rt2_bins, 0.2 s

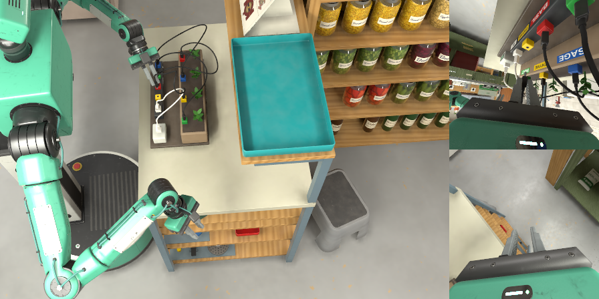R 484 -477 203, 38 -27 -89, -57 -82 1, 28. L 397 159 148, 29 -73 -62, 93 36 2, 11. Base. Camera 512 -987 1649, 6 47 -88, 99 -15 -1

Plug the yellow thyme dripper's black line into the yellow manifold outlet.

0 128 128 128 128 128 128 191 126 130 112 127 130 129 243 128 128 128
